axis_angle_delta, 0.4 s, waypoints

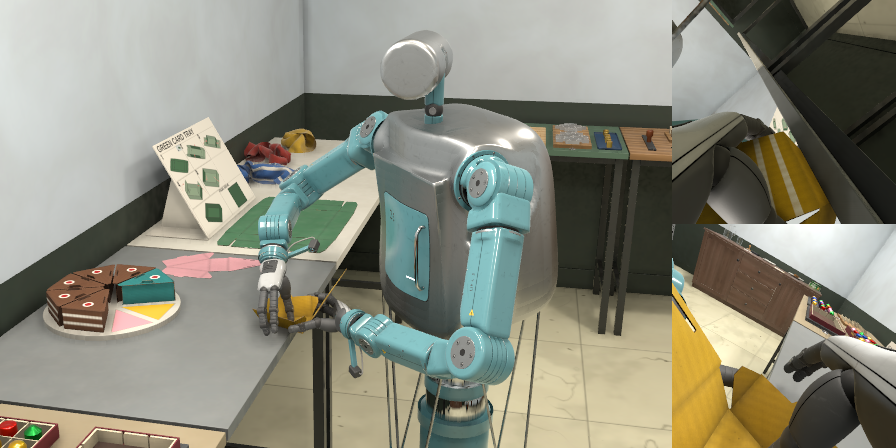R 392 -78 826, -7 33 -94, 63 74 21, 96, tips 16 -8 123, 21 106 124, 4 106 125. L 340 -103 824, 80 -60 -5, 60 80 -4, 96, tips 16 20 118, 21 -110 120, 4 -117 117. Base. Camera 924 1499 1598, -37 -88 -31, -92 39 0

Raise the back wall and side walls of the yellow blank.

right position: -0.1 0.0 -0.5; rotation: 0.78 -0.62 0.01 0.8; gripper: 9.6; thumb: -0.2 0.2 0.0; index: 0.0 0.1 0.0; middle: 0.0 0.0 0.0
left position: -0.1 0.1 0.0; rotation: 0.94 0.31 -0.15 0.2; thumb: -0.1 -1.3 0.4; index: -0.1 1.0 0.4; middle: 0.0 0.6 0.3
base: 0.0 0.0 0.0
